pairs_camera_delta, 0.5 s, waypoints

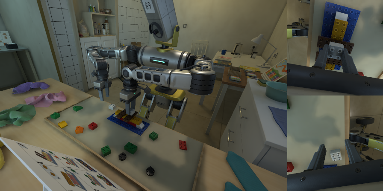R -247 9 826, -5 87 49, 39 -43 81, 46. L -67 76 674, -5 87 49, -52 40 -76, 30. Base. Camera 493, 5 -87 -49

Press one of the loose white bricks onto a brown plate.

R: position x=+0 y=+0 z=+0 rotation rx=+0.1 ry=+0.0 rz=+0.1 | L: position x=+0 y=+5 z=+2 rotation rx=+0.1 ry=-0.1 rz=+0.3 grip=-30 | base forward=+0 left=+0 turn_left=+0.0
